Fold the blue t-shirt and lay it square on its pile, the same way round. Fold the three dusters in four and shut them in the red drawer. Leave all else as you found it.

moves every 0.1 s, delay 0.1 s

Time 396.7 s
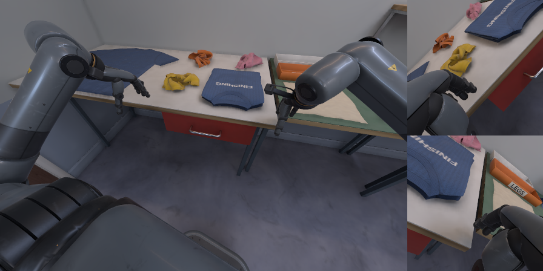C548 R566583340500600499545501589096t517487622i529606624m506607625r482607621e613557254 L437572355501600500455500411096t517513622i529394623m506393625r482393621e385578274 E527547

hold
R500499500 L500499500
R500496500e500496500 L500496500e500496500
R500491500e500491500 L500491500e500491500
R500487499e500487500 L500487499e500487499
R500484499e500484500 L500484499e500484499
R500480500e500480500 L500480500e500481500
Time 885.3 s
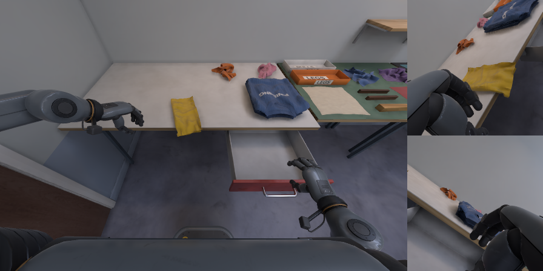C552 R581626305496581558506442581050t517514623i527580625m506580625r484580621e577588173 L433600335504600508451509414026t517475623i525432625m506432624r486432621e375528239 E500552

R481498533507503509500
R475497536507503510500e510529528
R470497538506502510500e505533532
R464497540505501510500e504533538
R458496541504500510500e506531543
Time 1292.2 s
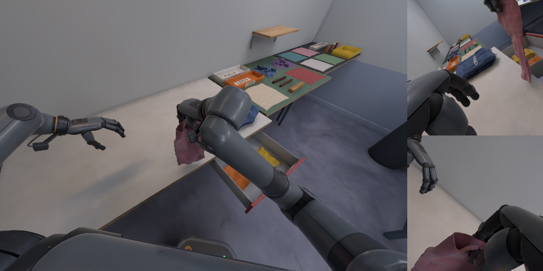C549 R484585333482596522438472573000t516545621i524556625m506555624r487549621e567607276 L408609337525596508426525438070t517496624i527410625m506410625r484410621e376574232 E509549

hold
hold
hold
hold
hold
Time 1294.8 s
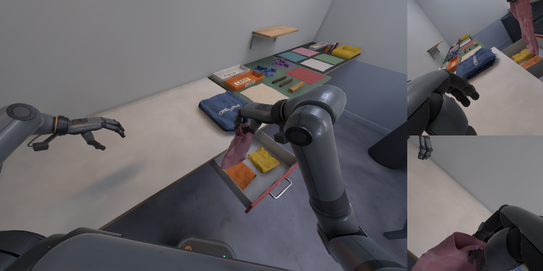C549 R533588330488598515436481574000t516545621i524556625m506555624r487549621e589611258 L407609337525596508426525438070t517496624i527410625m506410625r484410621e376574232 E509549

R533511496498500498500
R532512495
R531516494498499499500
R529518494
R526521493499499499500
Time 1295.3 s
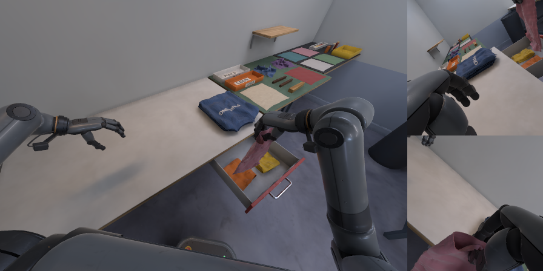C549 R550595327489599512434484574000t516545621i524556625m506555624r487549621e593613246 L407609337525596508426525438070t517496624i527410625m506410625r484410621e376574232 E509549

R523523492499499498500
R519525491498499498500
R516528490498499498500
R513533488498499498500e494506472
R511533488498499498500
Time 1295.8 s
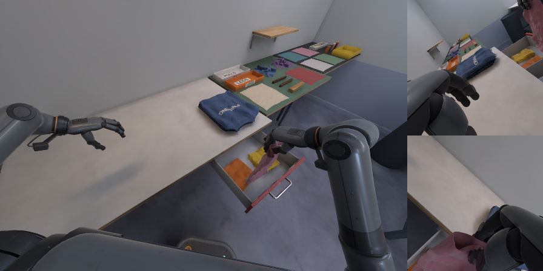C549 R561609323492599509433488573000t516545621i524556625m506555624r487549621e594615232 L407609337525596508426525438070t517496624i527410625m506410625r484410621e376574232 E509549

R506521493
R502507498
hold
hold
hold
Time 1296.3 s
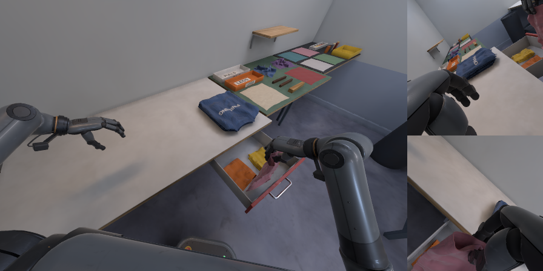C549 R564616320493599508432489573000t516545621i524556625m506555624r487549621e592617225 L407609337525596508426524438070t517496624i527410625m506410625r484410621e376574232 E509549

hold
hold
R500499500
hold
hold
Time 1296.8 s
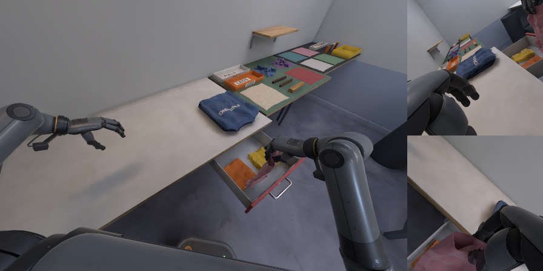C549 R564616320493599508432489573000t516545621i524556625m506555624r487549621e592617225 L407609337525596508426524438070t517496624i527410625m506410625r484410621e376574232 E509549

hold
hold
hold
hold
hold
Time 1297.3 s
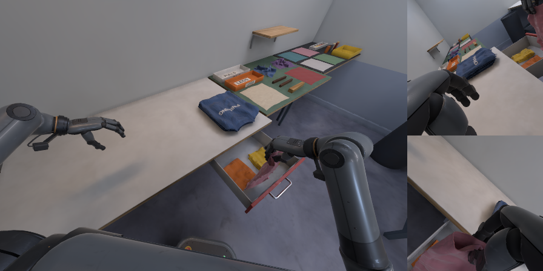C549 R564616320493599508432489573000t516545621i524556625m506555624r487549621e592616225 L407609337525596508426524438070t517496624i527410625m506410625r484410621e376574232 E509549

hold
hold
hold
hold
hold
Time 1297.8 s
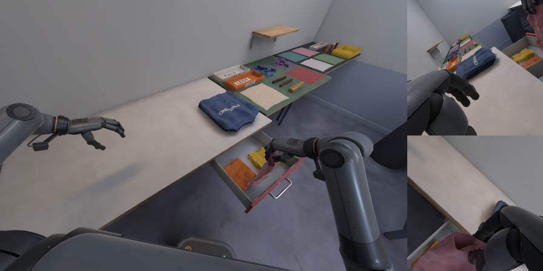C549 R564616320493599508432489573000t516545621i524556625m506555624r487549621e592617225 L407609337525596508426525438070t517496624i527410625m506410625r484410621e376574232 E509549

hold
hold
hold
hold
hold
hold
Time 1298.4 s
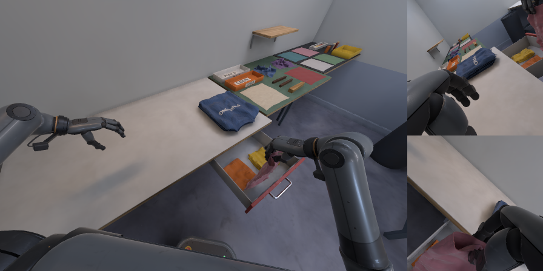C549 R564616320493599508432489573000t516545621i524556625m506555624r487549621e592616225 L407609337525596508426525438070t517496624i527410625m506410625r484410621e376574232 E509549

hold
hold
R499501501
R492508508
R485514517
R483515521500501500500
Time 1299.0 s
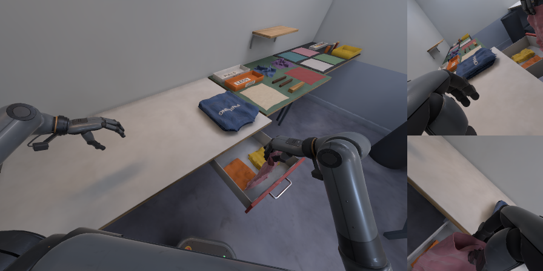C549 R562617322493599508432489573000t516545621i524556625m506555624r487549621e591617226 L407609337525596508426525438070t517496624i527410625m506410625r484410621e376574232 E509549

R483513521500502500500
R484510519500502500500
R485507519500502499500
R486507519
R487508520499501500500
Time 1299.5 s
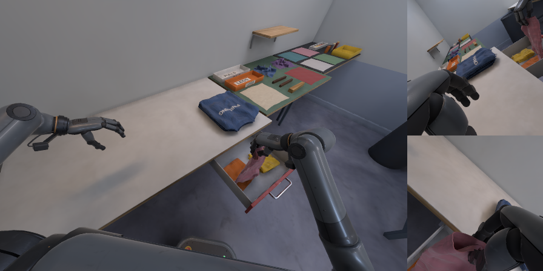C549 R553624332494600507434491574000t516545621i524556625m506555624r487549621e589618235 L408609337525596508426524438070t517496624i527410625m506410625r484410621e376574232 E509549

R487510520499502500500
R487511520500502499500
R487514519500502499500
R488515517499503499500
R493510511
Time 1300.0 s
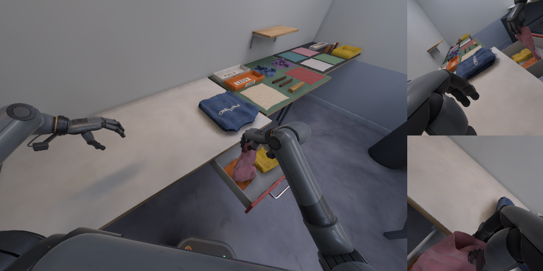C549 R546630343495600506436493576000t516545621i524556625m506555624r487549621e585618244 L408609337525596508426524438070t517496624i527410625m506410625r484410621e376574232 E509549

hold
hold
hold
hold
hold
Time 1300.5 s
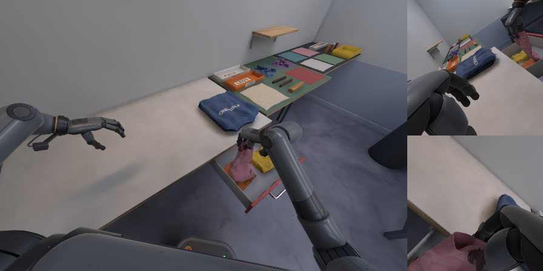C549 R544632346496600505437493578000t516545621i524556625m506555624r487549621e584618246 L407609337525596508426525438070t517496624i527410625m506410625r484410621e376574232 E509549

hold
hold
hold
hold
hold
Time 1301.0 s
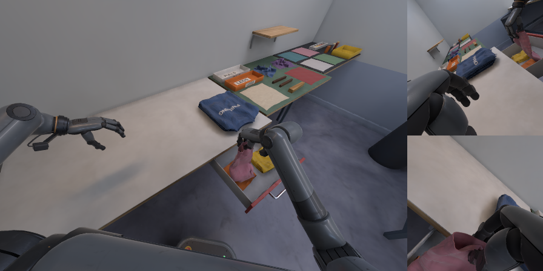C549 R544632346496600505437493578000t516545621i524556625m506555624r487549621e584618246 L407609337525596508426525438070t517496624i527410625m506410625r484410621e376574232 E509549

hold
R501499499
R504492494501499501500
R507483490502499501500e502501493
R506477491502499501500
R502475496501499502500
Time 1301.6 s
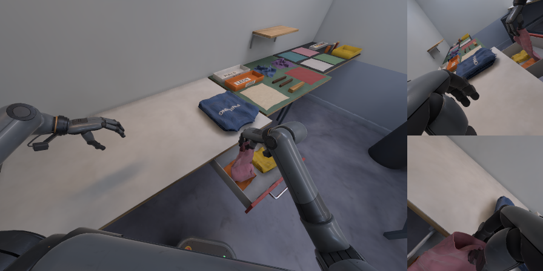C549 R546628343495600507437491577000t516545621i524556625m506555624r487549621e585618244 L407609337525596508426524438070t517496624i527410625m506410625r484410621e376574232 E509549

R496471505
R490470513
R488480517500500500500
R488494516
R489500515
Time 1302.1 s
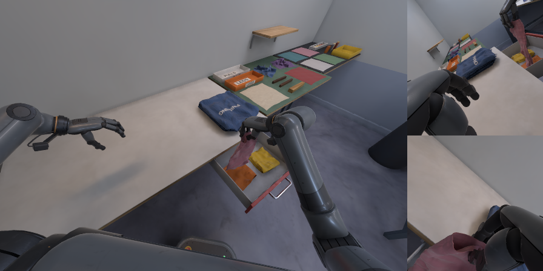C549 R543615348493599508436490576000t516545621i524556625m506555624r487549621e584615254 L408609337525596508426524438070t517496624i527410625m506410625r484410621e376574232 E509549

R490500513
R494501508
hold
R500500500
hold
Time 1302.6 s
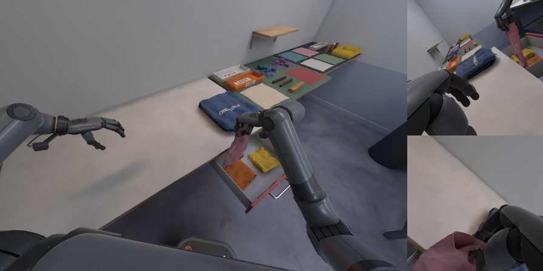C549 R539616352493599508436490576000t516545621i524556625m506555624r487549621e583614258 L408609337525596508426524438070t517496624i527410625m506410625r484410621e376574232 E509549

hold
hold
hold
hold
hold
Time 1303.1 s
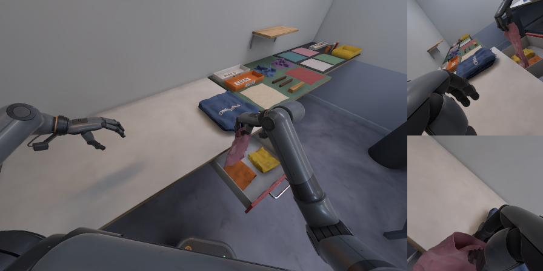C549 R539616352493599508436490576000t516545621i524556625m506555624r487549621e583614258 L408609337525596508426524438070t517496624i527410625m506410625r484410621e376574232 E509549

hold
hold
hold
hold
hold
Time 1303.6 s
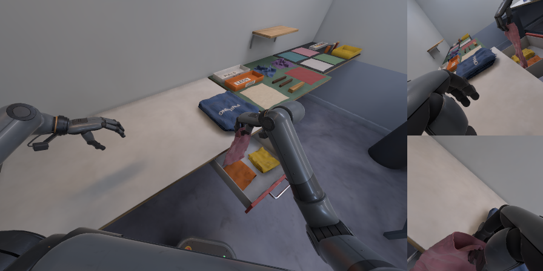C549 R539616352493599508436490576000t516545621i524556625m506555624r487549621e583614258 L408609337525596508426525438070t517496624i527410625m506410625r484410621e376574232 E509549

hold
hold
hold
hold
hold
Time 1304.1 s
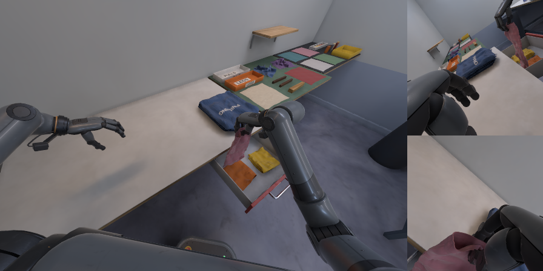C549 R539616352493599508436490576000t516545621i524556625m506555624r487549621e583614258 L408609337525596508426525438070t517496624i527410625m506410625r484410621e376574232 E509549

hold
hold
hold
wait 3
R505510492500496499500
R511519482499492498500
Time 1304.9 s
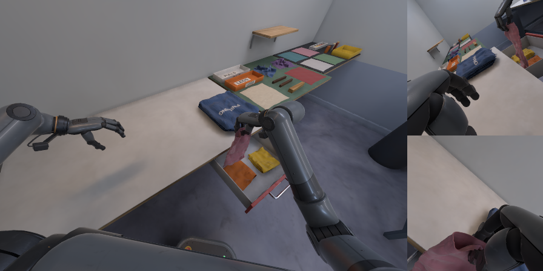C549 R540617351494599508434490575000t516545621i524556625m506555624r487549621e584614256 L408609337525596508426525438070t517496624i527410625m506410625r484410621e376574232 E509549

R519520470498491498500
R525516462498491499500
R527518461498494499500e511506460
R526522464498498498500
R521526471498501498500
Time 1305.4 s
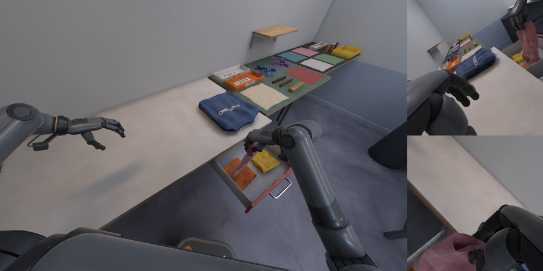C549 R551627335495600505426493567000t516545621i524556625m506555624r487549621e589616242 L407609337525596508426525438070t517496624i527410625m506410625r484410621e376574232 E509549

R516526479498502498500
R509517488
hold
hold
hold
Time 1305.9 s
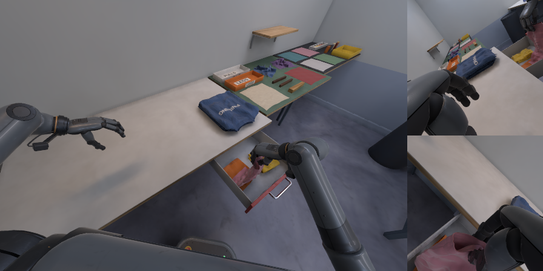C549 R557635327497600503427496568000t516545621i524556625m506555624r487549621e590617229 L407609337525596508426525438070t517496624i527410625m506410625r484410621e376574232 E509549

hold
hold
hold
hold
hold
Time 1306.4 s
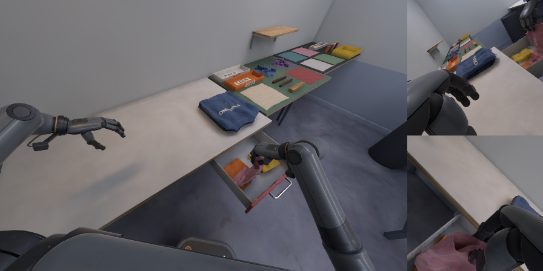C549 R557635327497600503427496568000t516545621i524556625m506555624r487549621e590617229 L407609337525596508426524438070t517496624i527410625m506410625r484410621e376574232 E509549

hold
hold
R497499496505500495500
R494498491509500490500
R492496489511501489500
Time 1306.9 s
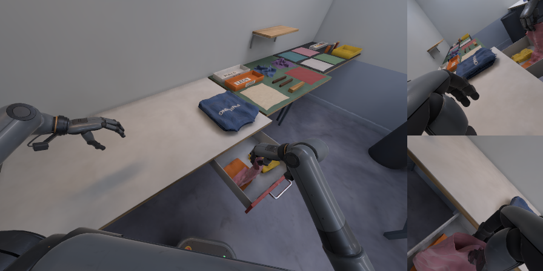C549 R556635326502600508427496568000t516545621i524556625m506555624r487549621e590617227 L407609337525596508426524438070t517496624i527410625m506410625r484410621e376573232 E509549

R492496490512501489500
R493498491511500489500
R494499492509500490500
R495499492508500490500
R495498492507500490500
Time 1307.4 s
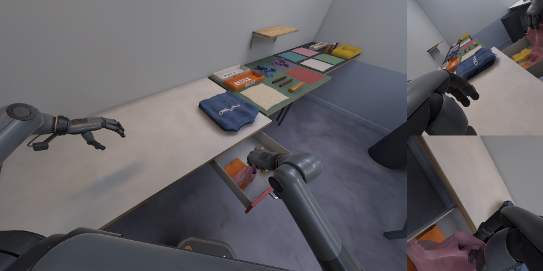C549 R553633321523593528427498568000t516545621i524556625m506555624r487549621e589617215 L407609337525596508426524438070t517496624i527410625m506410625r484410621e376574232 E509549

R495499493507500490500
R495500493507500491500
R497500496505500495500
hold
hold
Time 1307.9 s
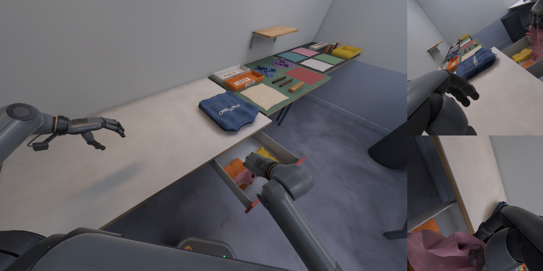C549 R552633319534587537427500568000t516546621i524556625m506555624r487549621e588617210 L408609337525596508426525438070t517496624i527410625m506410625r484410621e376574232 E509549

hold
hold
hold
hold
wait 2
R501498501500501500500
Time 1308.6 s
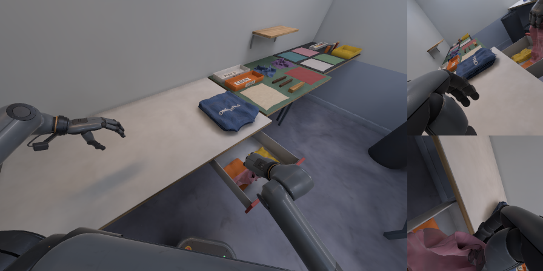C549 R552633319534587537427500568000t516546621i524556625m506555624r487549621e588617210 L407609337525596508426524438070t517496624i527410625m506410625r484410621e376574232 E509549

R502490505496503504500e495505514
R502481510493506508500
R501477512491508510500
R500476511490508511500
R499476510491508511500
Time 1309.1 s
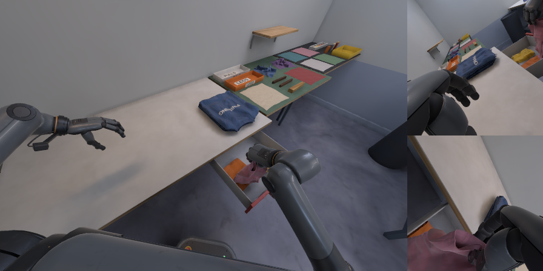C549 R552625323526593524433499575000t516545621i524556625m506555624r487549621e585619219 L407609337525596508426524438070t517496624i527410625m506410625r484410621e376574232 E509549

R499476509491508510500
R497474509492510508500
R495473509493513506500
R493471508494515505500
R491470507494515505500
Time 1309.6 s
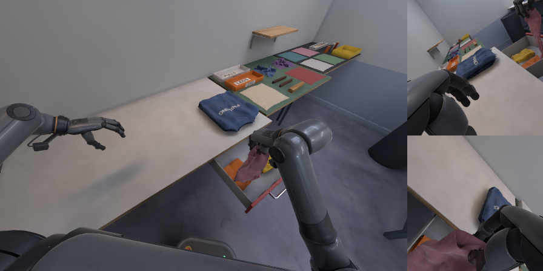C549 R550611327514599506449502586000t516545621i524556625m506555625r487549621e581620239 L407609337525596508426524438070t517496624i527410625m506410625r484410621e376574232 E509549

R489472505494514505500
R489475504494514505500
R490480503495514505500e492491527
R490485502495514504500e517484522
R490490499495514503500e534479516
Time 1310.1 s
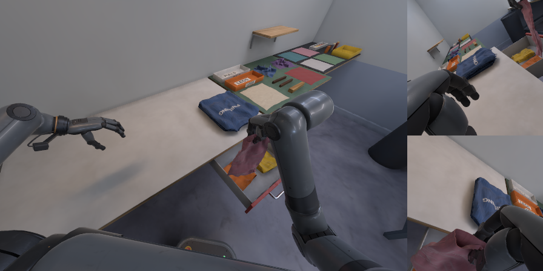C549 R544598329504600493473508596000t516545621i524556625m506555625r487549621e574617258 L408609337525596508426525438070t517496624i527410625m506410625r484410621e376573232 E509549

R491494497496514501500e537476513
R489496496497514501500e534475513
R487497496497514501500e531472514
R486497496497514501500e527469515
R486497496497514501500e523467517
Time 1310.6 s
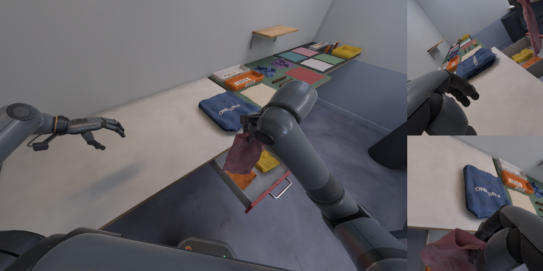C549 R537596327500599484501516599000t516546621i524556625m506555625r487549621e595600268 L408609337525596508426525438070t517496624i527410625m506410625r484410621e376574232 E509549

R486498495497514501500e519466518
R485499495497514501500e514466518
R485499495497514501500e510466518
R486499495497514501500e506467517
R486500494497514501500e503470516
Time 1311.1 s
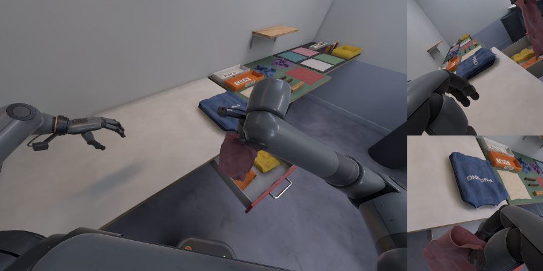C549 R530595324495598480524521595000t516546621i524556625m506555625r487549621e601585276 L408609337525596508426524438070t517496624i527410625m506410625r484410621e376573232 E509549

R487502494498515501500e500473515
R487504493499515501500e499476513
R487505492500516501500e495478513
R487507492499516501500e492481513
R488507493499514501500e491484512
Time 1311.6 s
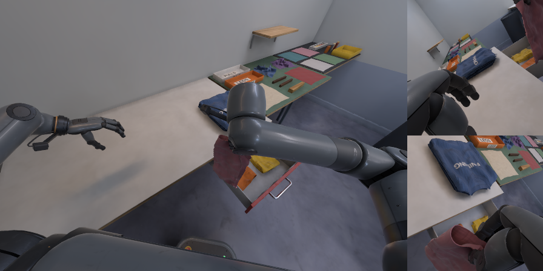C549 R523597320488597480550523584000t516546621i524556625m506555625r487549621e601571284 L407609337525596508426524438070t517496624i527410625m506410625r484410621e376573232 E509549

R492504495500509500500e494490508
R497501498500503500500t506528484e498496503
hold
R501500500
hold
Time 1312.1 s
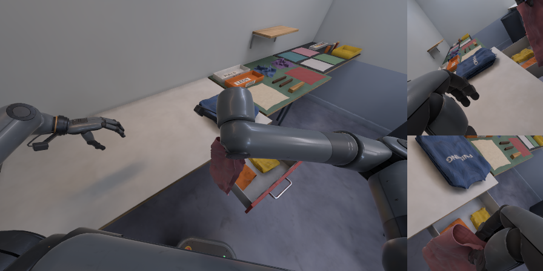C549 R520599319486597481558524578000t516546621i524556625m506555625r487549621e599566287 L408609337525596508426524438070t517496624i527410625m506410625r484410621e376574232 E509549

hold
hold
hold
hold
hold
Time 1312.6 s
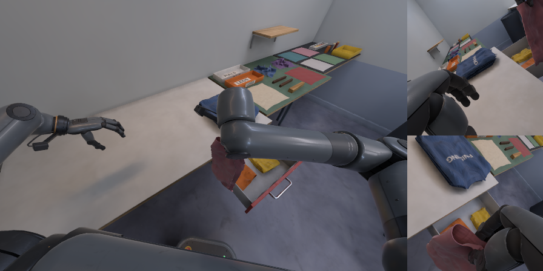C549 R520599319486597481558524578000t516546621i524556625m506555625r487549621e599566287 L408609337525596508426525438070t517496624i527410625m506410625r484410621e376574232 E509549

hold
hold
hold
hold
hold
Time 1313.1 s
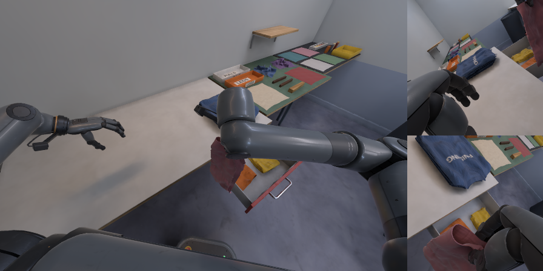C549 R520599319486597481558524578000t516546621i524556625m506555625r487549621e599566287 L408609337525596508426525438070t517496624i527410625m506410625r484410621e376574232 E509549

hold
hold
hold
hold
hold
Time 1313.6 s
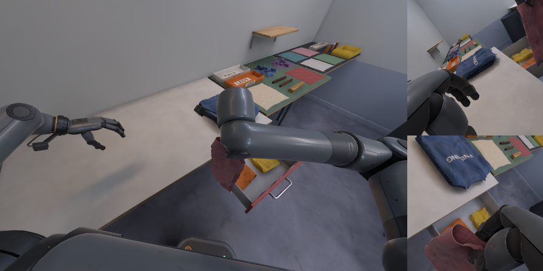C549 R520599319486597481558524578000t516546621i524556625m506555625r487549621e599566287 L408609337525596508426525438070t517496624i527410625m506410625r484410621e376574232 E509549

hold
hold
R501512500500501500500e503497498
R501523501e506493497
R502526501500501500500e507491497
R504524503500501500500e508489497
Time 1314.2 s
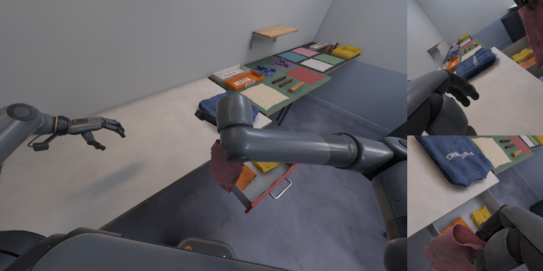C549 R520606319486597481559524577000t516546621i524556625m506555625r487549621e601564286 L407609337525596508426524438070t517496624i527410625m506410625r484410621e376574232 E509549

R511521508500502500500e511483495
R519518512500503500500e512485492
R526516517500504500500
R530516520500504500500
R529517519501504500500
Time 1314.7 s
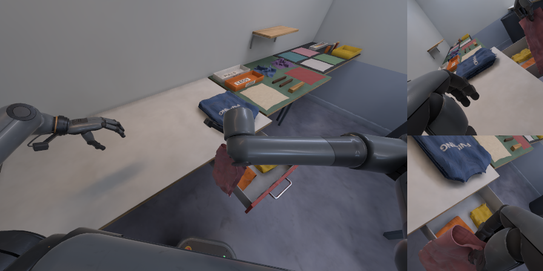C549 R528615324485597481562524574000t516546621i524556625m506555625r487549621e606559283 L408609337525596508426525438070t517496624i527410625m506410625r484410621e376574232 E509549

R526517518502503499500
R524517517501503499500
R523518516501503499500
R523519515502503499500
R523518515502503499500
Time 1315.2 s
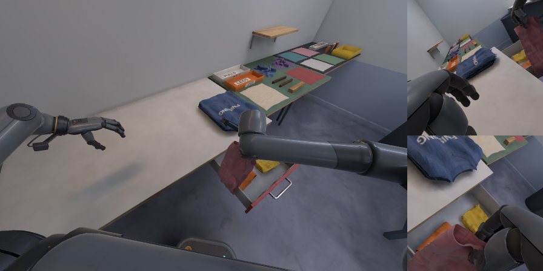C549 R543626335485598484567522571000t516546621i524556625m506555625r487549621e611562276 L408609337525596508426525438070t517496624i527410625m506410625r484410621e376574232 E509549

R523518515502503498500
R522519514502503498500
R520519514502503498500
R520518514502503498500m500488494
R520519513503502498500
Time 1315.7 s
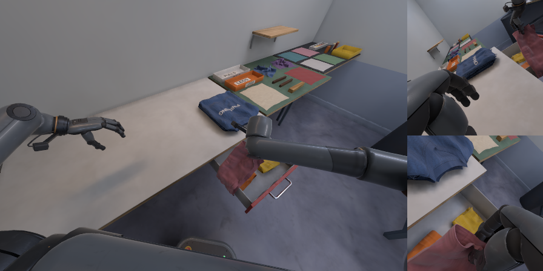C549 R555636343487598487572518567000t516546621i524555625m506555625r487549621e612565274 L408609337525596508426525438070t517496624i527410625m506410625r484410621e376574232 E509549

R519518512503502497500
R511511507
R503503503
hold
hold
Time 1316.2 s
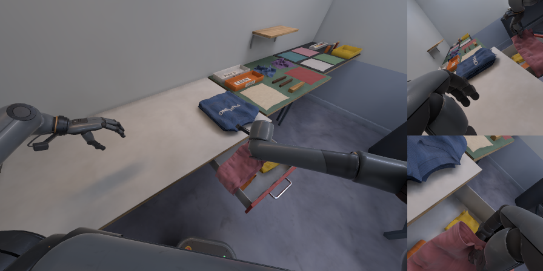C549 R561642347490599491574514566000t516546621i524555625m506555625r487549621e612567274 L407609337525596508426524438070t517496624i527410625m506410625r484410621e376574232 E509549

hold
hold
hold
hold
hold
hold
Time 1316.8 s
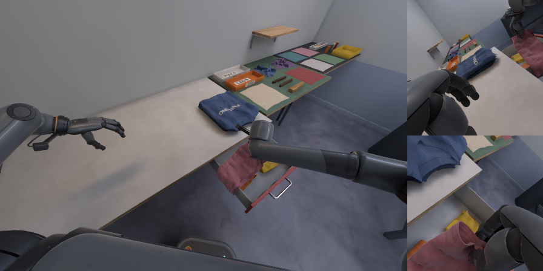C549 R561642347490599491574514566000t516546621i524555625m506555625r487549621e612567274 L407609337525596508426524438070t517496624i527410625m506410625r484410621e376574232 E509549

R509505505501501499500
R517511511501502499500
R519514513501503499500
R518513513502502498500
R518511512502502497500
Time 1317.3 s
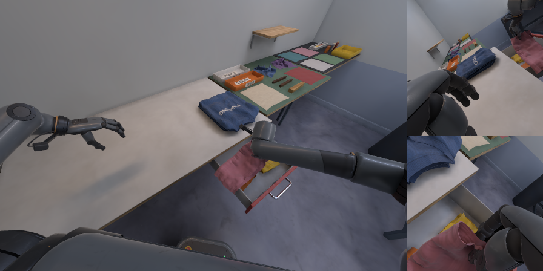C549 R567647352491599492576511564000t516546621i524555625m506555625r487549621e611568274 L407609337525596508426524438070t517496624i527410625m506410625r484410621e376574232 E509549

R517510511502502498500
R517510511503501498500
R516509511503501497500
R511506507
hold
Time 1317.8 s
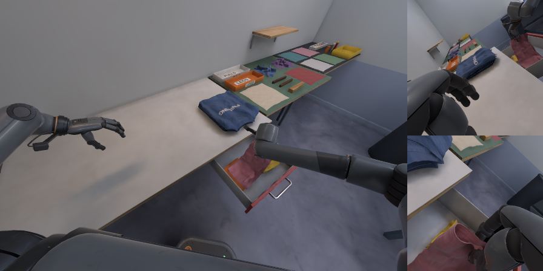C549 R576652358496600496578505563000t516546621i524555625m506555625r487549621e610571274 L407609337525596508426524438070t517496624i527410625m506410625r484410621e376574232 E509549

hold
hold
hold
hold
hold
